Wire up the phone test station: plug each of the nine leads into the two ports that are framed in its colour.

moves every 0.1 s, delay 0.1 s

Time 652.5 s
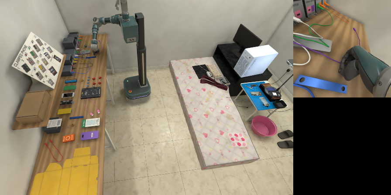C553 R325828676474596502501498600000t517539606i519552608m506543574r490541566l478539559e348742717

Rt501509495i502490494
Rm500500497r500500497
Rm500500497r500500497l501501497
Rm500500497
Rm500500497r500500497
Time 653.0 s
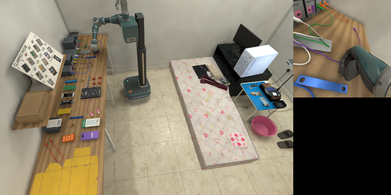C553 R325828676473596502501498600000t518539606i520552608m506543569r490540561l479540555e348742717

Rm500500497r500500497l500500498
Rm500500497l500500498
Rm500500497r500501497l500500498
Rm500500497l500501498
Rm500501498
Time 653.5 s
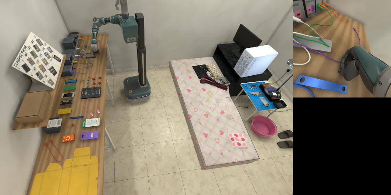C553 R325828676473596502501498600000t518539606i520552608m506544565r490541557l479540552e348742717

Rm500501498r499501499
Rm500501499l500501499
Rr499501499
Rr500501499
R503501499
R503495499r500501500
R503489499
R502483500t501508496i501492495
